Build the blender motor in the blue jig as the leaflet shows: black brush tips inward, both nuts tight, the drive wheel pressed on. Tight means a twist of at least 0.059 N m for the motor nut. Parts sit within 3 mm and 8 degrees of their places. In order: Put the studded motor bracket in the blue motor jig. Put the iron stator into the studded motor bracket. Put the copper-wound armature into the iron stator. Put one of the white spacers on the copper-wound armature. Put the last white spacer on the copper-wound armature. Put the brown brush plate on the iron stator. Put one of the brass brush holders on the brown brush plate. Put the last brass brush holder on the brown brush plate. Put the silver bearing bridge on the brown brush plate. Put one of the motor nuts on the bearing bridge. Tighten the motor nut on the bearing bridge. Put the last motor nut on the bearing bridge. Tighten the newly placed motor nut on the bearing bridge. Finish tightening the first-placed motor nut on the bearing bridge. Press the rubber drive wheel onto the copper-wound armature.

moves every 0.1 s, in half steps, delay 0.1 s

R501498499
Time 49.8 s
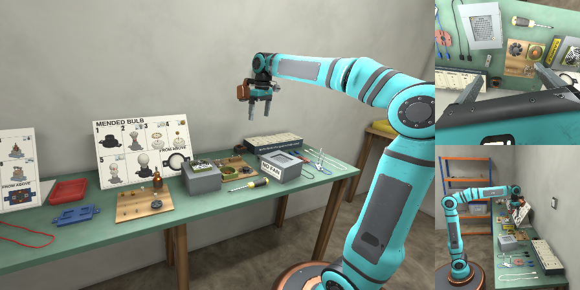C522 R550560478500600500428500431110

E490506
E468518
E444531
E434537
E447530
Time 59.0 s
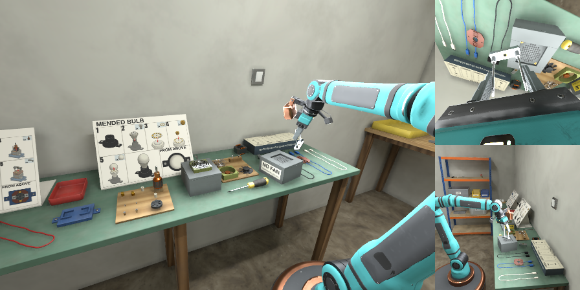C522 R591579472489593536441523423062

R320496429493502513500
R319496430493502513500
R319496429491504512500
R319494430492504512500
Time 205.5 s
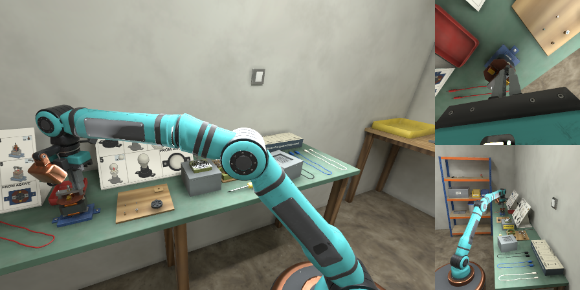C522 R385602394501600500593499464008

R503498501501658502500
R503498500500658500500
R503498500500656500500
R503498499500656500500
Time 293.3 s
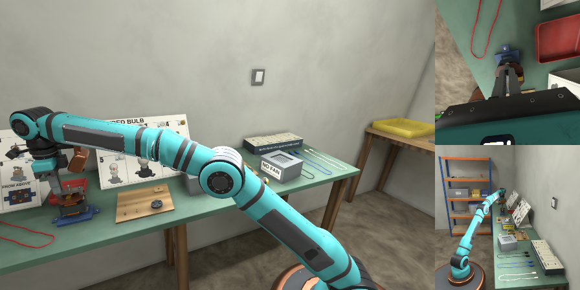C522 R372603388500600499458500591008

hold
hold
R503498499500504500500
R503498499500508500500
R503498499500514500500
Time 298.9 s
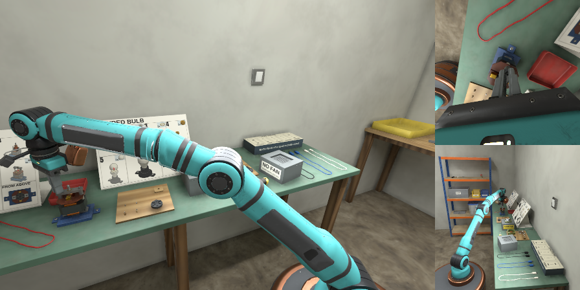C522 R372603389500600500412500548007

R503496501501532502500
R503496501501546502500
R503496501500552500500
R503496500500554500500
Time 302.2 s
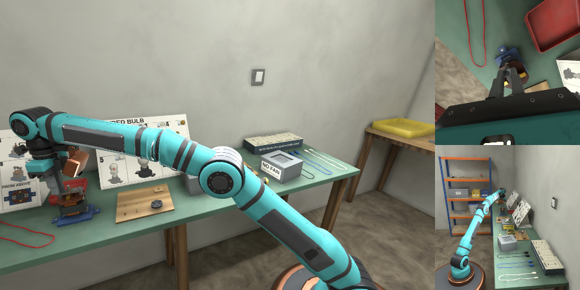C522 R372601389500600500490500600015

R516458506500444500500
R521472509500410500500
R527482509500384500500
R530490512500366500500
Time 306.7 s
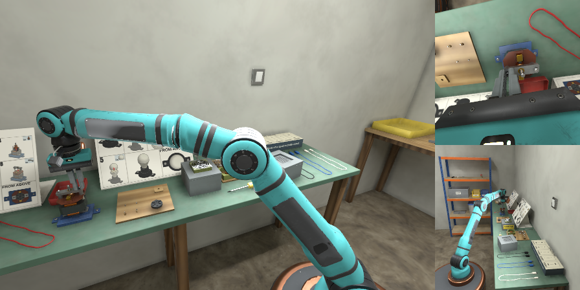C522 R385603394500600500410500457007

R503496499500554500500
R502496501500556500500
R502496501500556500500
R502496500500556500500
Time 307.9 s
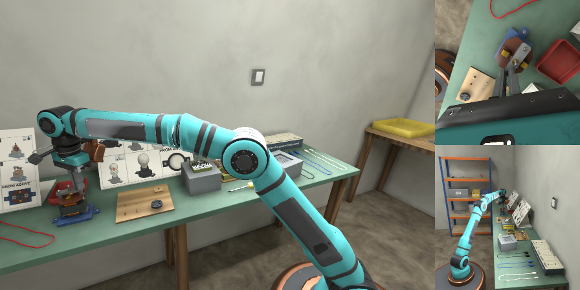C522 R385603394500600499409500541007

hold
hold
hold
hold
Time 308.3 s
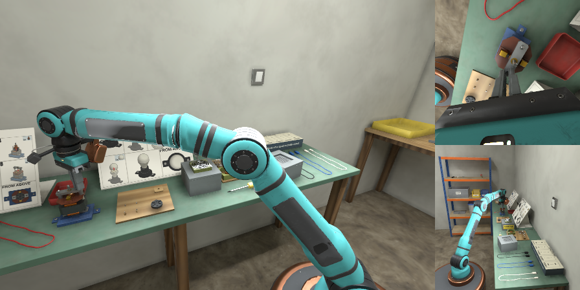C522 R385603394500600499411500546007

R503496501500516500500
R503496501500532500500
R503496501500546500500
R503496501500554500500
R503496501500556500500
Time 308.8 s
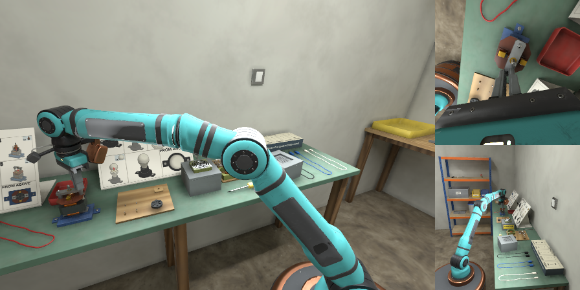C522 R385603394500600499419500559007

R503496500500558500500
R503496500500558500500
R503496500500558500500
R503496500500556500500
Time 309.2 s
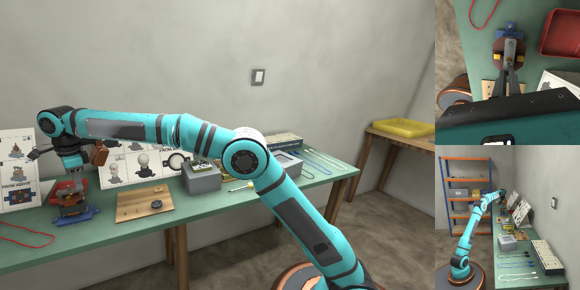C522 R385603394500600499440500580007

R503496500500556500500
R503496499500556500500
R503496499500558500500
R503496499500558500500
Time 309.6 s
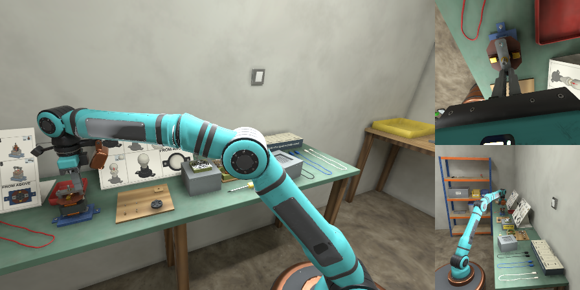C522 R385603394500600500465500594007

R503496499500556500500
R502494499500542500500
hold
hold
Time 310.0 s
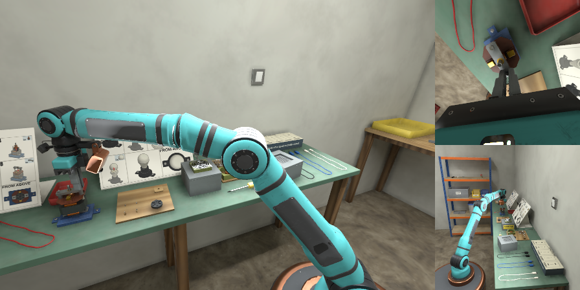C522 R385603394500600500489500599007

R504496500
hold
hold
R502494500500500500514
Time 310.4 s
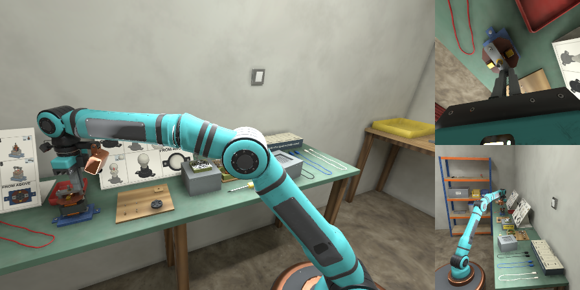C522 R385603394500600500494500600007

R502494500500500500508
R502496500
hold
R504498500500492500500
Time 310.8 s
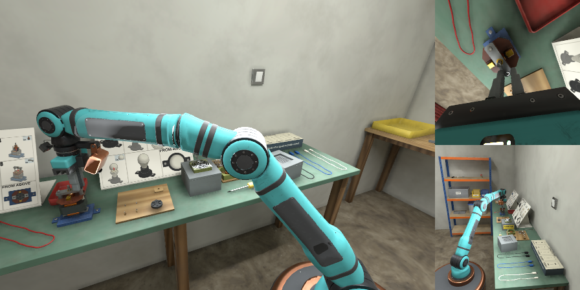C522 R385603394500600500494500600015

R504496500500454500500
R504496500500408500500
R502496500500368500500
R502496500500348500500
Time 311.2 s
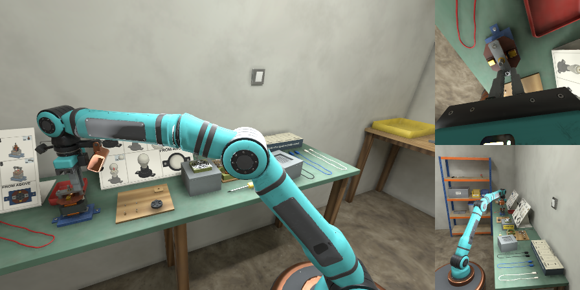C522 R385603394500600500470500595015

R503496499500340500500
R503496499502338501500
R504496499501336501500
R504496500501336502500
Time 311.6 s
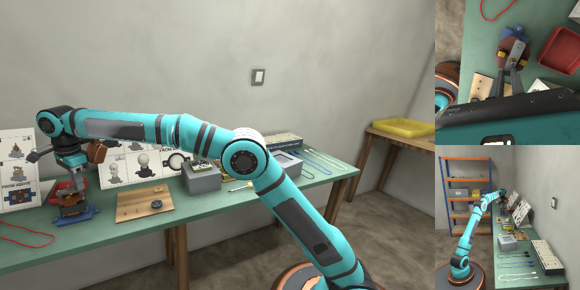C522 R385603394500600500410500545015

R504496499500336500500
R502496500500336500500
R502496500500336500500
R502498501499336502500
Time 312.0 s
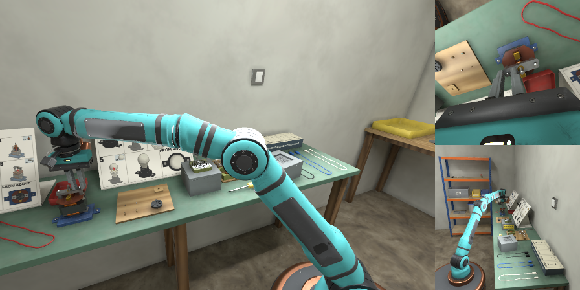C522 R385603394500600500407501463015

R504496500499336502500
R503496500499336502500
R503496500498336501500
R503496501500336500500
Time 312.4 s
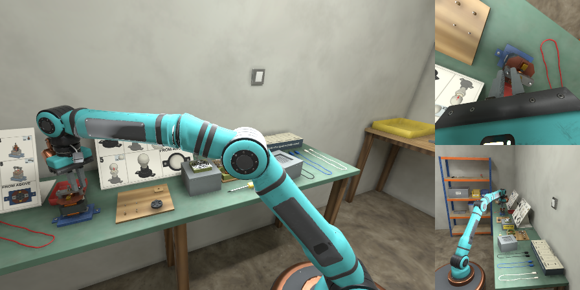C522 R385603394500600500465500406015

R502498501500336500500
R502496500500336500500
R502496500500336500500
R503496499500344500500
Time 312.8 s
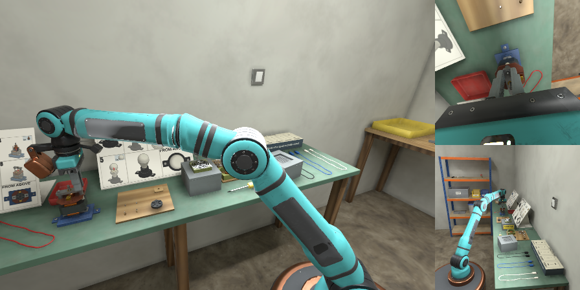C522 R385603394500600500547500412015

R503496499500382500500
hold
hold
hold
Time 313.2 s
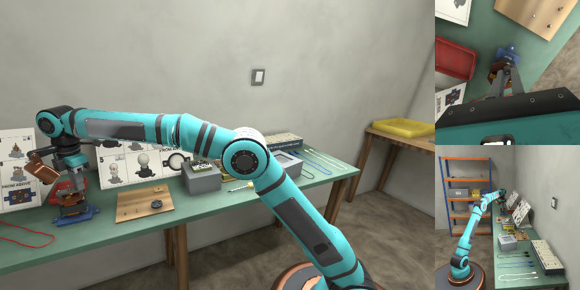C522 R385603394500600500589500454015

hold
hold
hold
R503496501498500501485
hold
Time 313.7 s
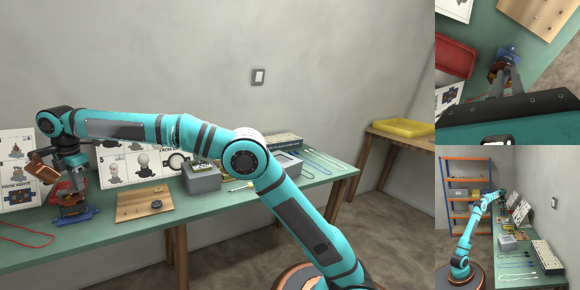C522 R385603394500600500589500455011

hold
hold
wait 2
R504496500500504500500
R504496500500530500500
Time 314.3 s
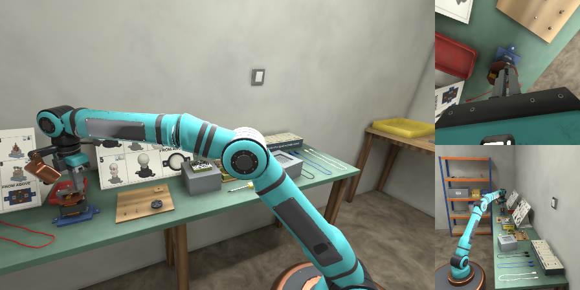C522 R385603394500600499589500455007

R504496500500562500500
R503496501500592500500
R503496501500608500500
R503496500500610500500
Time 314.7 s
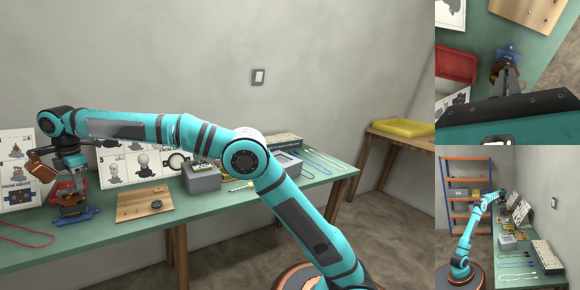C522 R385603394500600499577500436007

R503496500501604499500
R503496499501588498500
R504496500500572500500
R504496499500556500500
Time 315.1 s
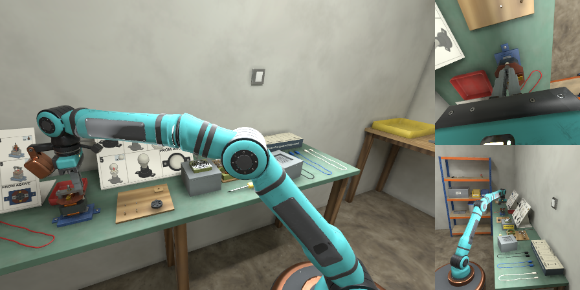C522 R385603394500600500533500406007

R504496501500542500500
R504496501500526500500
hold
hold
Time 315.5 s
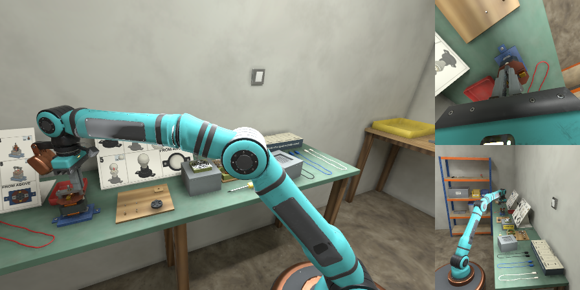C522 R385603394500600500508500400007

hold
hold
R504496500500530500500
R504496500500562500500
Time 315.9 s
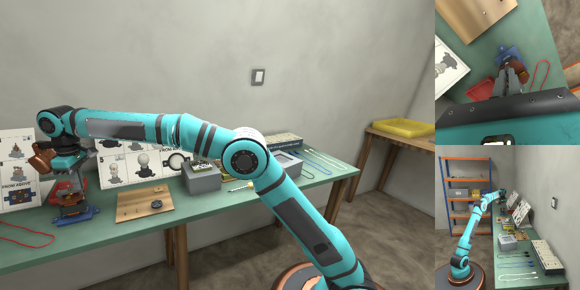C522 R385603394500600500504500400007

R504496500500594500500
R504496500500608500500
R504496499500610500500
R504496499500604500500
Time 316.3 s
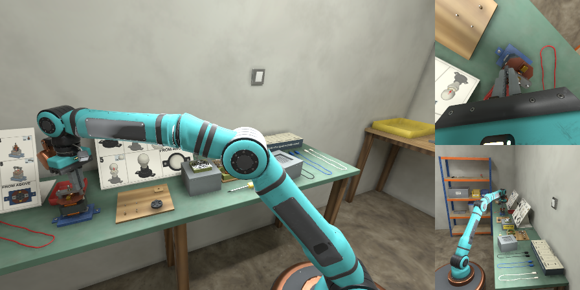C522 R385603394500600500463500407007

R504496498500588500500
R504496499500572500500
R503496500500556500500
R503496500500542500500
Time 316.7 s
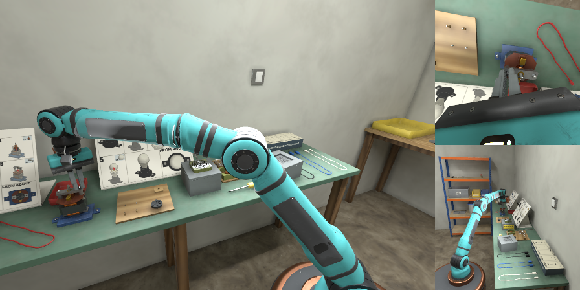C522 R385603394500600500423500436007

hold
hold
hold
R503496499500502500500
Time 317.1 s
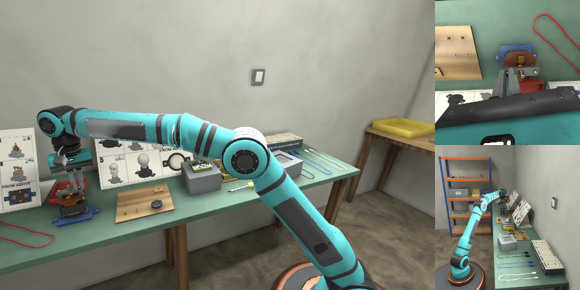C522 R385603394500600500417500445007

hold
hold
R503496499500532500500
R503496499500562500500
R503496499500594500500
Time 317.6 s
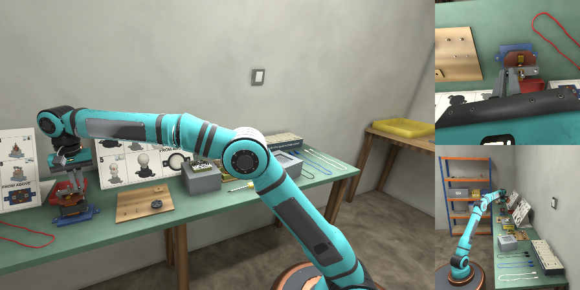C522 R385603394500600500414500450007

R503496499500608500500
R503496499500610500500
R502496498500604500500
R502496498500588500500
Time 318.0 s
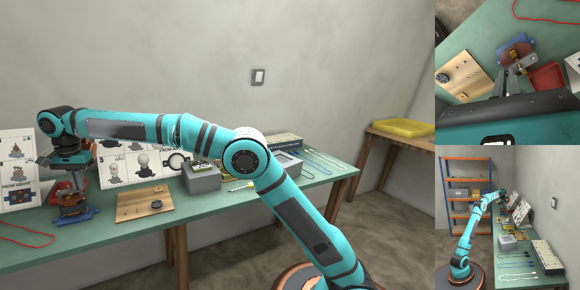C522 R385603394500600500400500500007

R502496500500572500500
R502496500500556500500
R502496499500542500500
hold
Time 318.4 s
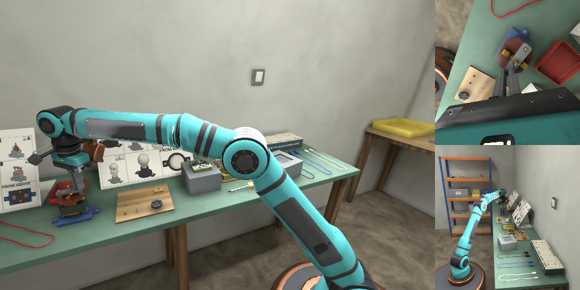C522 R385603394500600500408500539007

hold
hold
R503496501498502501500
hold
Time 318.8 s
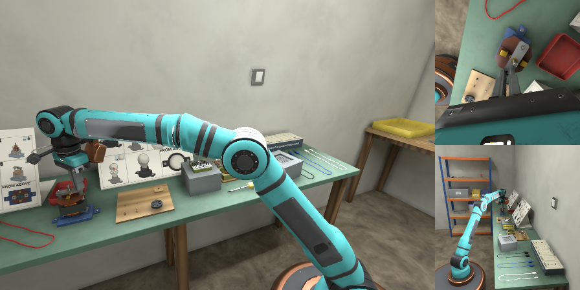C522 R385603394500600500411500545007

hold
hold
R502496499500530500500
R502496499500562500500
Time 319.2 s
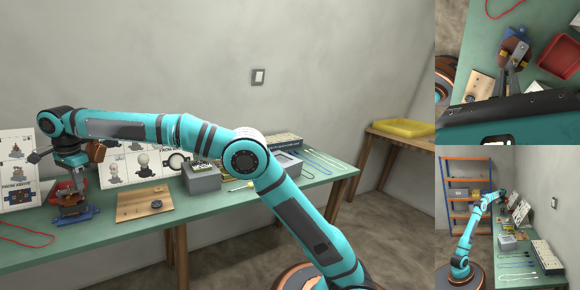C522 R385603394500600500411500545007

R502496499500594500500
R502496499500608500500
R503496500500610500500
R501496501500604500500
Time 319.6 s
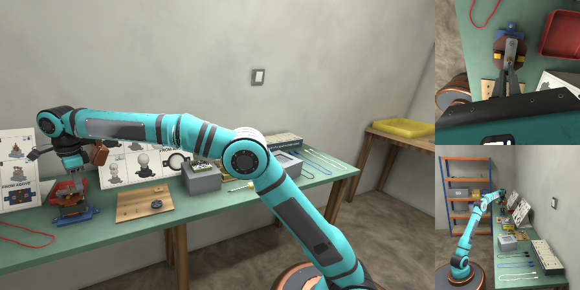C522 R386603394500600500443500582007

R502496501500590500500
R502496501500574500500
R503496499500498500500
hold
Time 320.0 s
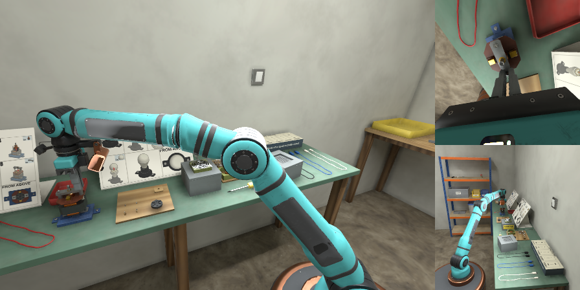C522 R385603394500600500478500598007

hold
hold
hold
R504496499500504500500
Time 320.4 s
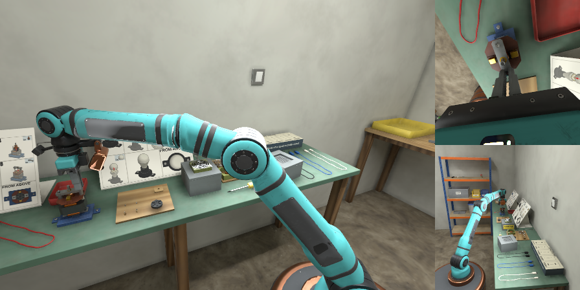C522 R385603394500600500466500594007

R504496501500512500500
R504496501500518500500
R504496501500520500500
R502496501500516500500
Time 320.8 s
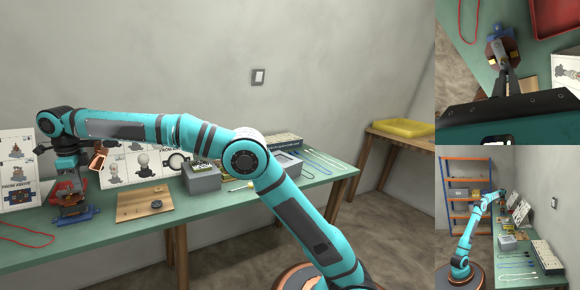C522 R385603394500600500470500596007

hold
hold
hold
hold
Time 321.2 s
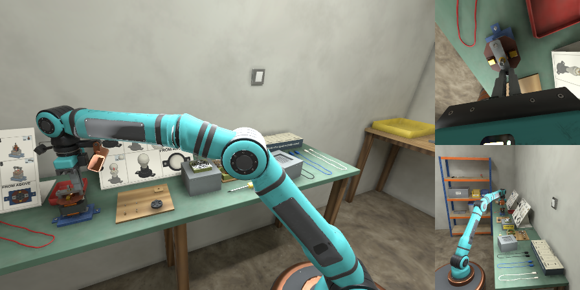C522 R385603394501600500475500597007

R502496500500502502514
R502496500500502502508
hold
R504496499
hold
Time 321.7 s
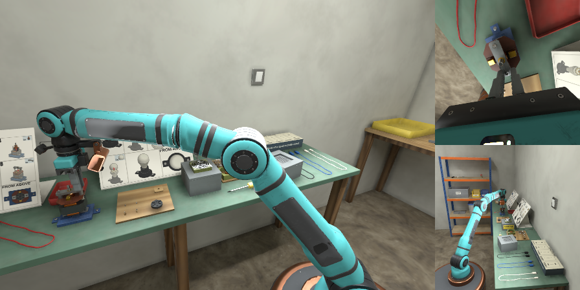C522 R385603394500600500476500597015

hold
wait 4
R502480500
R504462501500498500500
R516446502502484509500
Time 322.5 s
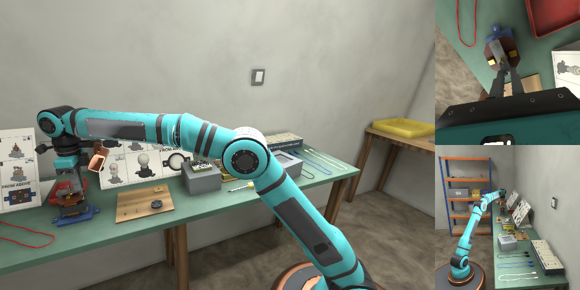C522 R386602394500600500476500597015

R530444503506464518500
R550458507513438530500
R566476510519416539500
R577494511526400543500
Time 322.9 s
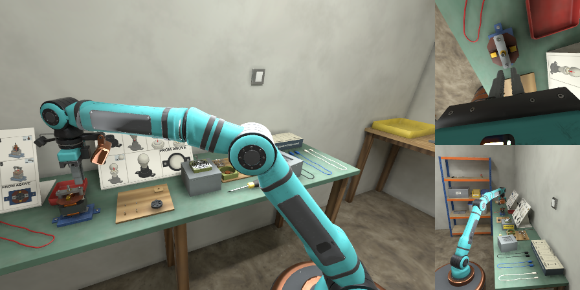C522 R388596395494600501464497593015

R584502512532390542540
R588506510540384537540
R588506510547380529540
R590508510551378518522
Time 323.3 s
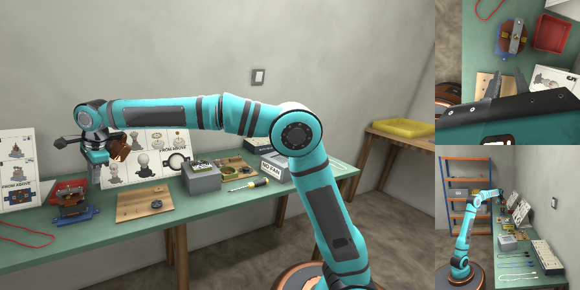C522 R401596397469595506421471554049

R590508509556376509500
R590510508558376501500
R591512510560374495500
R594516509560374492500
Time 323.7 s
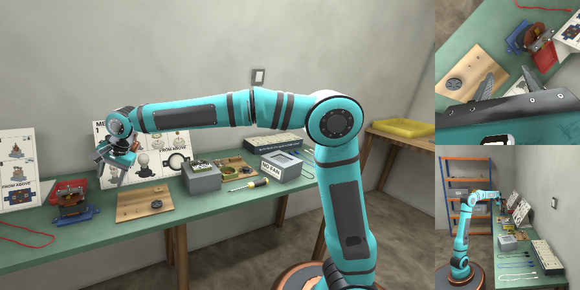C522 R412597398459591508409459497060

R600528511560374489500
R611548510558380488500
R623570512556388490500
R625586513548406491500
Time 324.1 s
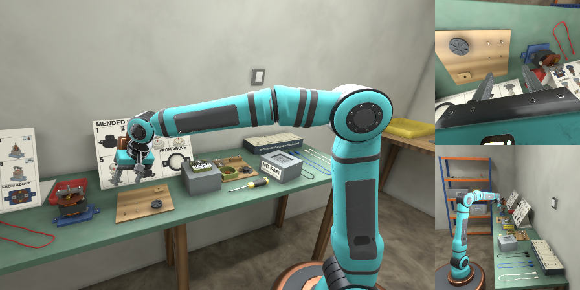C522 R426601399458590509431475432060

R620594513538424494500
R598582511528444496500
R575566506520462496500
R548540504512478498500
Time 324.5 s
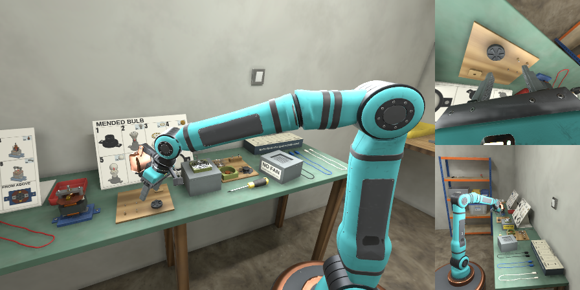C522 R443614401457590510467495406060

hold
hold
hold
hold
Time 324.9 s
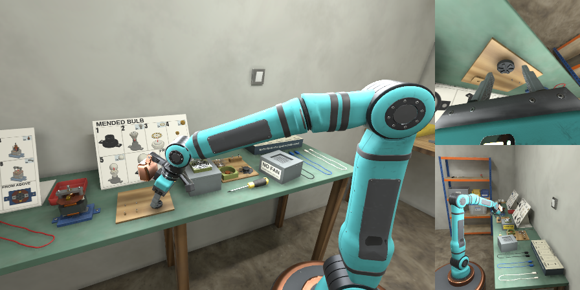C522 R449620402457590511476500403060

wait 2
R495508505500498500500
R490518509
R484530510
R483534508
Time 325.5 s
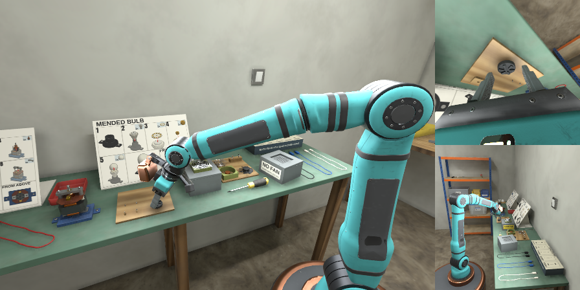C522 R448621402457590511477500403060

R489526505
hold
hold
R502498500500500500460
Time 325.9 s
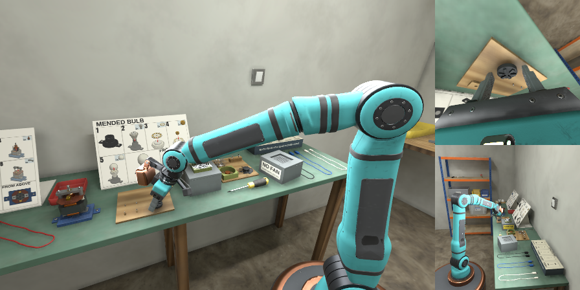C522 R446625403457590510477500403060

R502498500500500500460
R502498500500500500460
R502498500500500500460
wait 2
R502480500
R498460500
